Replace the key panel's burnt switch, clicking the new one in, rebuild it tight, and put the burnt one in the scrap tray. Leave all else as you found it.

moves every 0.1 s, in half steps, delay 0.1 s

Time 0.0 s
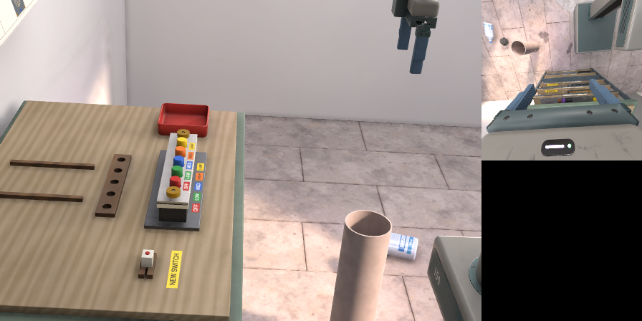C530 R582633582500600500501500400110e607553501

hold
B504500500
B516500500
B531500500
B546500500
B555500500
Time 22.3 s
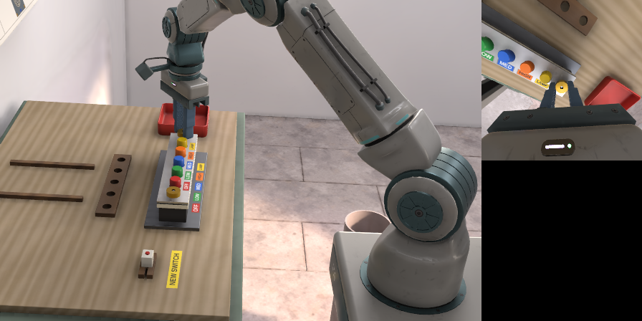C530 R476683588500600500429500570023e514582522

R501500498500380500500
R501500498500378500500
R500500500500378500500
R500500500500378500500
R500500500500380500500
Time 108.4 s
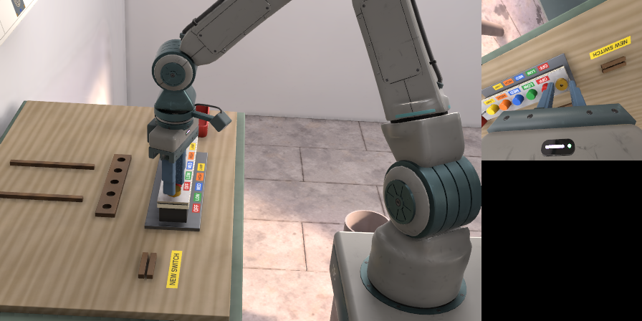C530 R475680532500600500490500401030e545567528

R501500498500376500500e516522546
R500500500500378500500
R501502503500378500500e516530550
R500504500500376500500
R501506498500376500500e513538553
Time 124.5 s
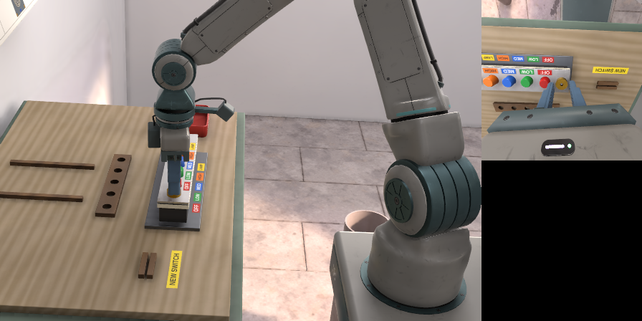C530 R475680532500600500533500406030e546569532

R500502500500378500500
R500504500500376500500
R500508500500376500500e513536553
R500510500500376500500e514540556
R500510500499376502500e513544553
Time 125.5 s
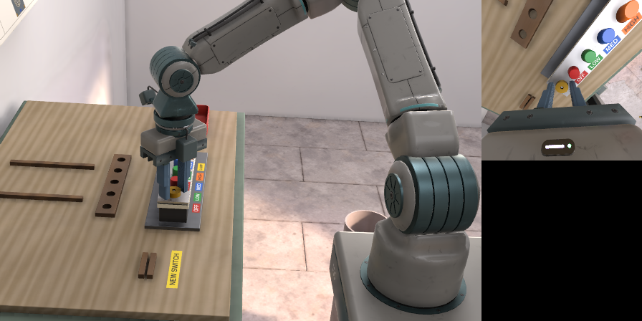C530 R475683532500600500560500580028e552588556

R500500500500562500500e496478482
R500500500500612500500
R500500500500622500500
R500500500500624500500e487458453
R501500498500624500500
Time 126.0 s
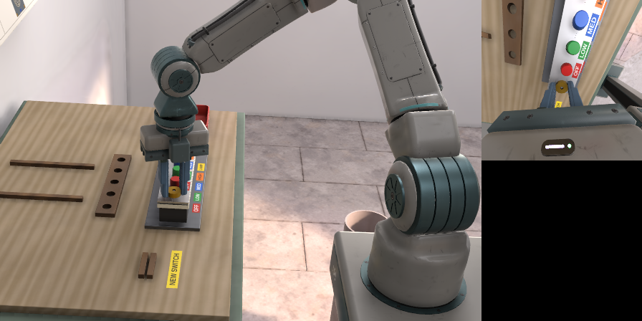C530 R475683532500600500599500511023e550580548

R500500500500622500500
R500500500501622498500e482466454
R500500500501622498500
R498500499501622498500
R498500499500622500500e482476455
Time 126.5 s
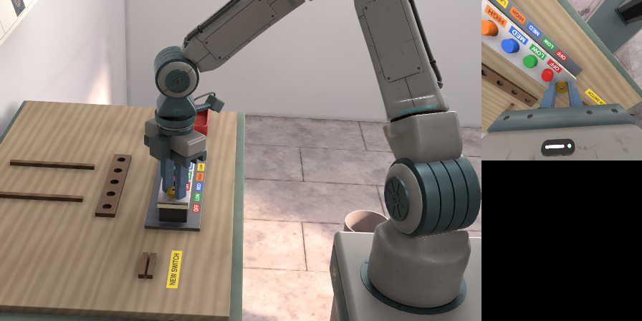C530 R475683532500600500556500417023e546571535

R498500499500622500500
R498500499500622500500
R498500499500622500500e482484460
R498500499500622500500
R498500499500622500500
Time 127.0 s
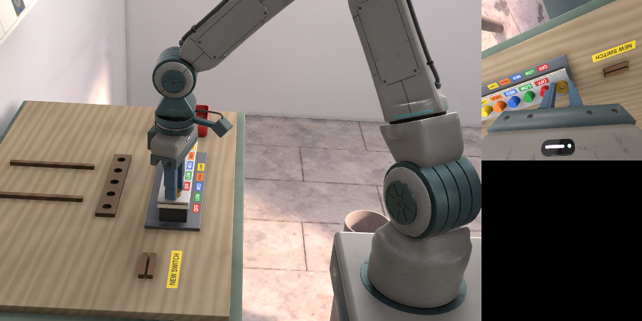C530 R475683532500600500453500412023e541566525

R499500502500622500500e484490467
R499500502500622500500
R499500502500622500500
R499500502500622500500
R500500500500624500500e486496472
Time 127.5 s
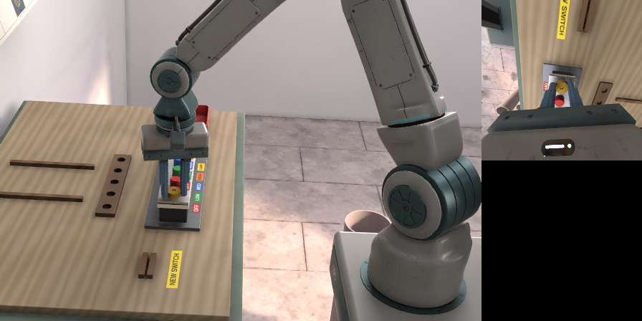C530 R475683532500600500400500500023e537564515

R500500500500624500500
R500500500500622500500
R500500500500620500500
R500500500500604500500
R502500501500582500500
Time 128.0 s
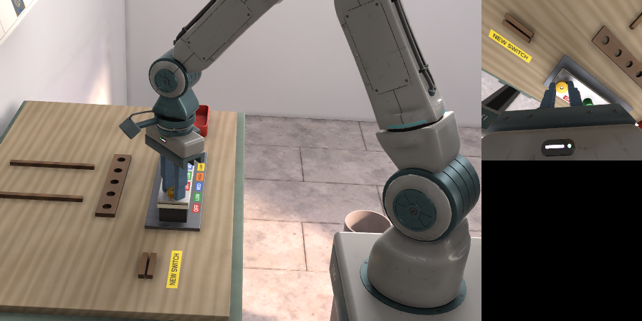C530 R475683532500600500447500585024e534563508

R502500501501548498500e496500494
R500500500501520498500
R500500500500506500500
hold
hold
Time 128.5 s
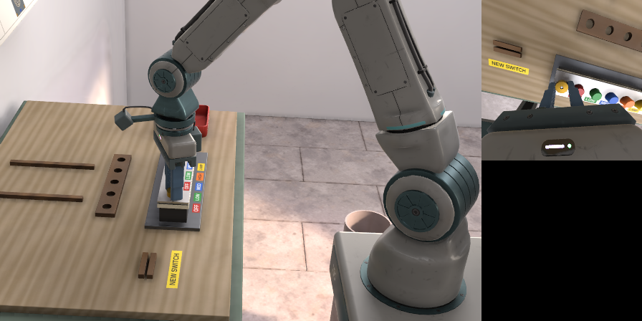C530 R475683532500600500466500594025e533563508

R500500500500534500500
R500500500500568500500
R500500500500584500500
R500500500500578500500
R500500500500550500500e488500479
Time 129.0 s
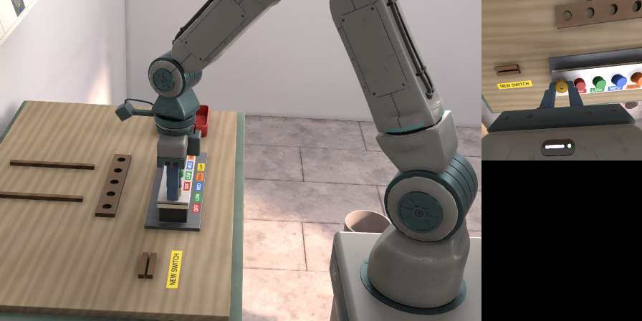C530 R475683532500600500515500599024e531563504

hold
hold
hold
R500500500500502500510
R500500500500502500505
R500500500500500500500
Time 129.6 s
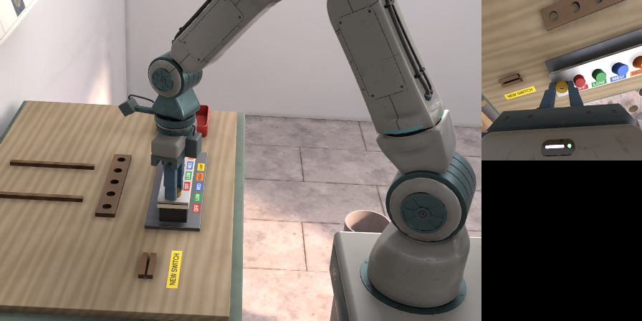C530 R475683532500600499524501597034e531563502

R500502500500500500504
hold
hold
hold
R500500500500500500496
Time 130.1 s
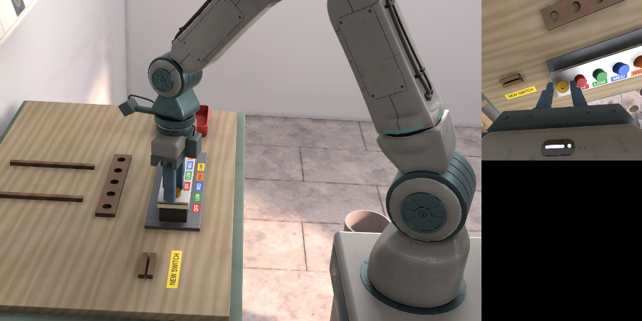C530 R475683532500600500524500597033e531563502

hold
R500496500501500498500e497500490
R500482500e502494482
R499468502500494500500e512490483
R500466517500472500500e517492500
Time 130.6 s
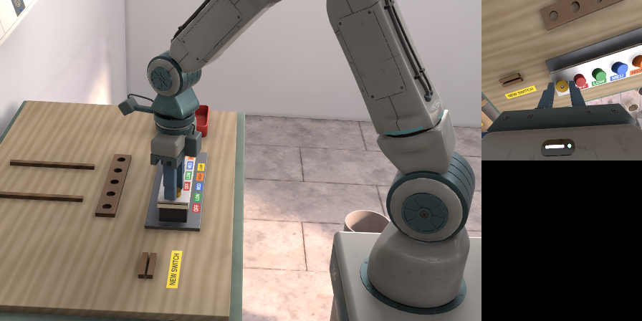C530 R475681532501600500524500597029e531562500

R502476537500446500505e514498520
R500490555500414500500
R500496568500392500500
R501500575500380500500
R501500575500378500500
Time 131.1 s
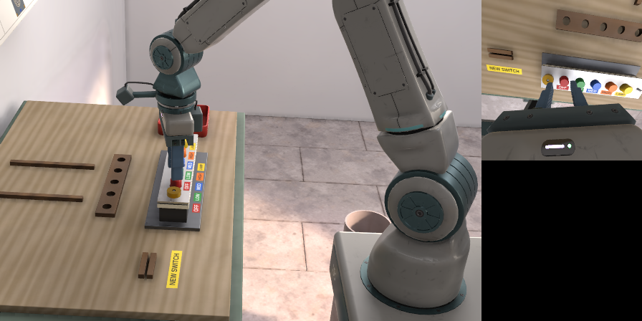C530 R475677544501600500459500591034e533563509

R501500575500378500500
R500500574500378500500e511520565
R501500575500378500500e514524569
R501500577500378500500e515526567
R501500575500378500500e516528563
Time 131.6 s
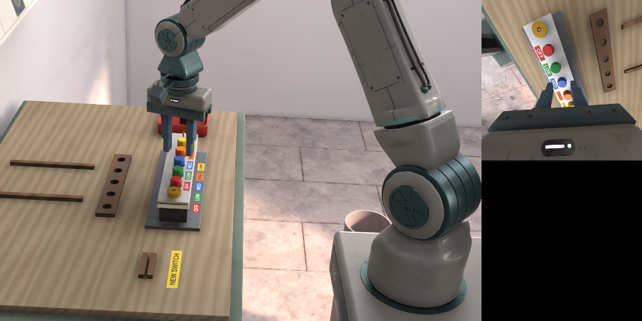C530 R476677563500600500400500507034e536569525

R500500574500376500500e516532563
R501500575500378500500e518534564
R500500574500378500500e518538564
R500500574500378500500e518540564
R501502575500378500500e519544562
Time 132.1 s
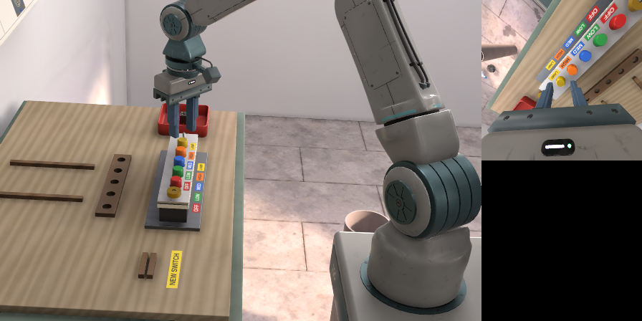C530 R476677582500600500447500415034e541578541

R501500575500378500500e519548560
R502504573500378500500e516554557
R500522568500386500500e511558555
R500544559500400500500e505562553
R500564536502438501500e499554540
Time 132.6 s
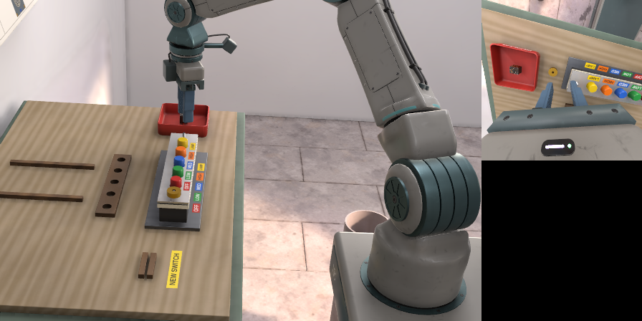C530 R476679601501600499547499412034e544592556

R499572515502474501500
R500552500
R500526500
hold
hold
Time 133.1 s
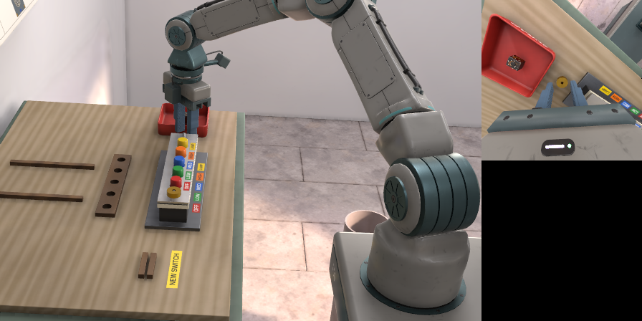C530 R476692604501600500563500422034e543598560

hold
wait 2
R499510497
R497520497
R499524497
R501520498
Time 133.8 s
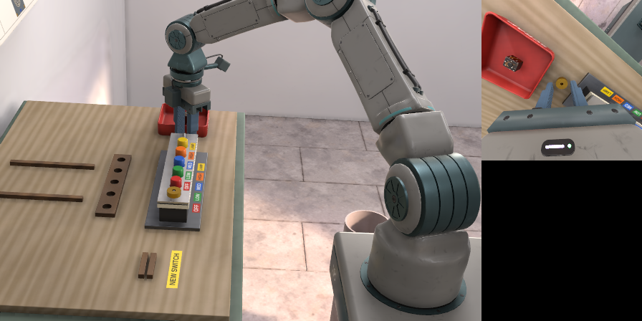C530 R475694604500600500563500422034e543599560

R501514498
R500508500
R500504500
hold
R500500500500500500466
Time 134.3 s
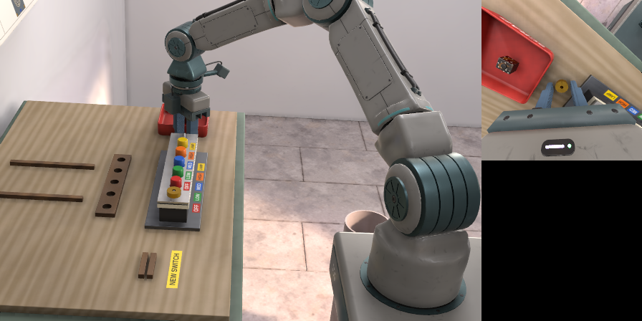C530 R476697604500600500563500422034e542600560

hold
hold
hold
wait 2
R500482500500490500500
R500462500500476500500
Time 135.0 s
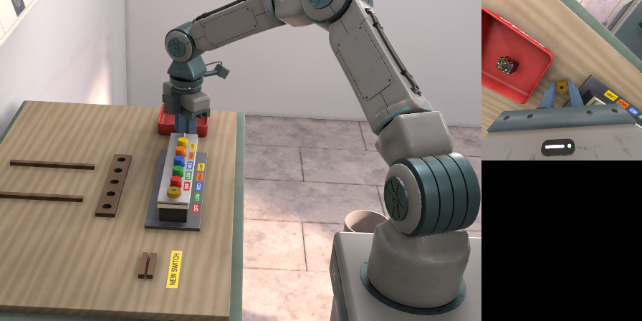C530 R476697604500600500563500422024e543600560

R500444500499444502500
R501438498500414500500
R500434500500394500500
R499438496500390500500e527494507
R503456480500388500500e533494507
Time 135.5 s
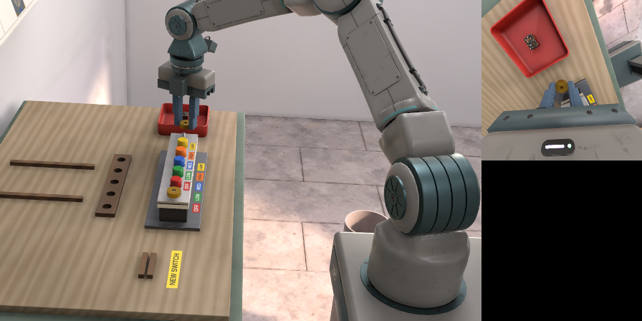C530 R475682603500600500597500477024e548596560

R508476460500388500500
R509494444500388500500
R510500436500390500500
R510504442500406500500
R507504456500426500500e523500506
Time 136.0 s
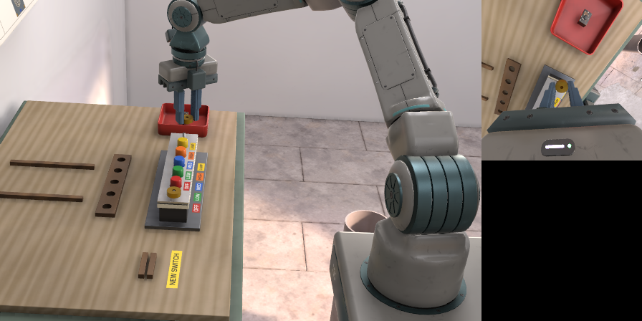C530 R478678592500600500573500568024e557593560

R505504474498456499500
R502502488498480499500
hold
hold
R500500500500500500500
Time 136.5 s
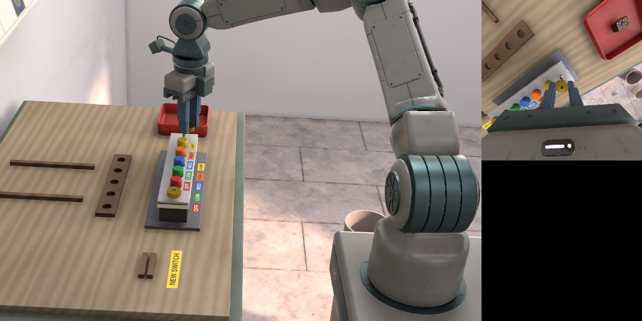C530 R478678587500600500552500586024e559594561

hold
hold
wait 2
R492500506
R484504509
R485508507
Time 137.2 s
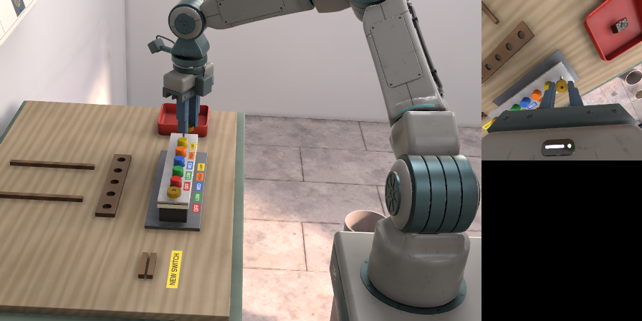C530 R477679588500600500552500585024e557595562

R492508504
R500508500
R502508501
R500512500
R500512500
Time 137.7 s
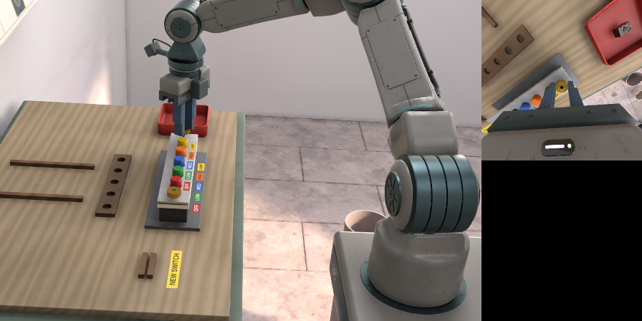C530 R476681588500600500552500585024e556596562

hold
R500502500
hold
hold
R500502500500548500500
R500500500500596500500
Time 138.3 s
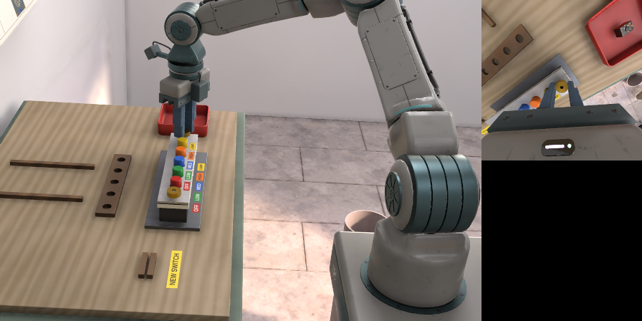C530 R476682588500600500561500580024e556596562

R500500500500622500500e483474477
R500500500500624500500
R500500500500624500500
R500500500501622498500
R498500499501622498500e476478477
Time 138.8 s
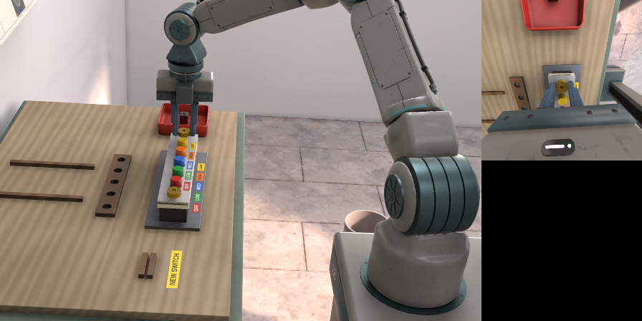C530 R476682588500600500599500484024e550589555

R498500499500624500500
R500500500500624500500
R500500500500622500500
R500500500500622500500
R500500500500622500500
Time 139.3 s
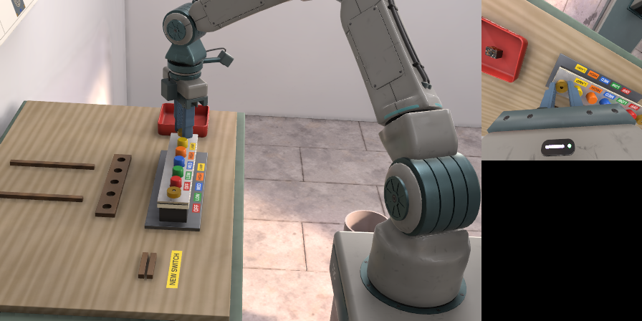C530 R476682588500600500532500405023e544583549

R500500500500624500500e476488477
R500500500500624500500
R500500500500622500500
R500500500500622500500
R500500500500622500500
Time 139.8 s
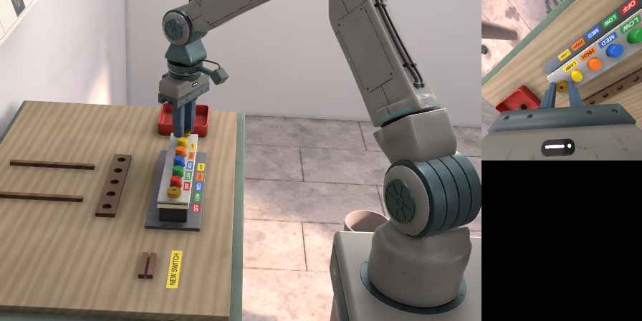C530 R476682588500600500431500428023e537580542

R500500500500624500500
R500500500500624500500e478496478
R500500500500622500500
R500500500500622500500
R500500500500622500500
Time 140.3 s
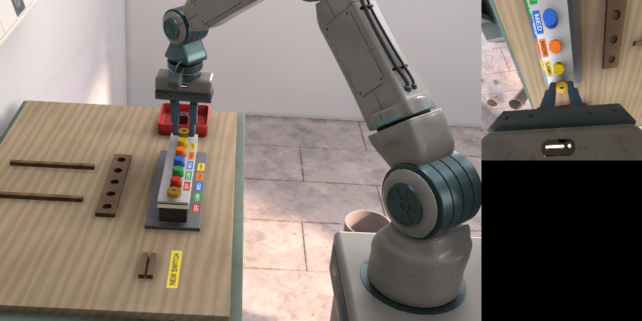C530 R476682588500600500404500528023e530579536

R500500500500624500500
R500500500502616501500
R500500500502574501500
R500500500500530500500
hold
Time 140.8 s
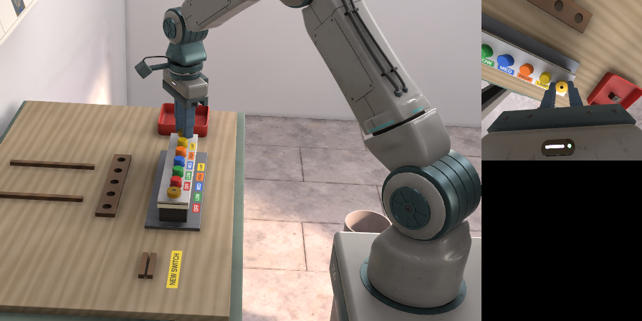C530 R476682588500600500451500587023e525579531

hold
R500500500500450500510e518498515
R498498499500402500507
R498496499500378500500
R498494499500376500500
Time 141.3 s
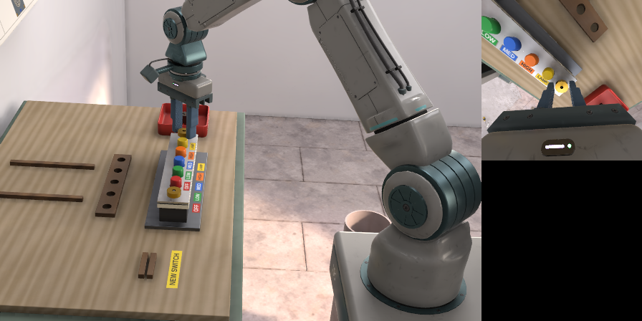C530 R476682588500600500413500549030e529579534

R500494500500376500500
R502492501500376500500
R500492500500376500500e532502528
R501492498500376500500e532506530
R500496500500376500500e530508530
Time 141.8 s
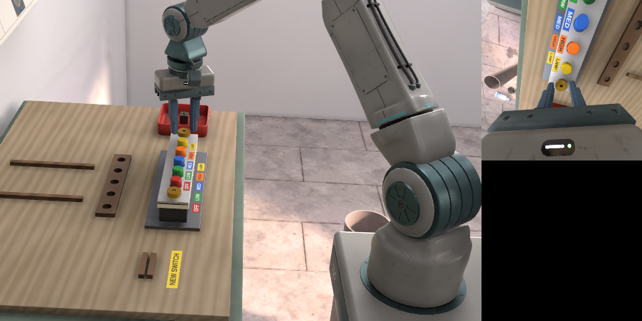C530 R476680588500600500417500445030e536579540

R500498500500376500500
R500500500500376500500
R500500500501376498500
R500500500501376498500
R500500500500376500500e527518531
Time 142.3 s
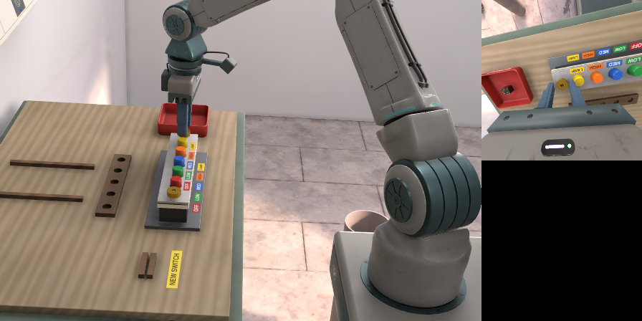C530 R476680588500600500511500401030e543582546

R502500501500376500500
R502502501500376500500
R499504497500376500500
R498506499500376500500
R500508500500376500500e525530532
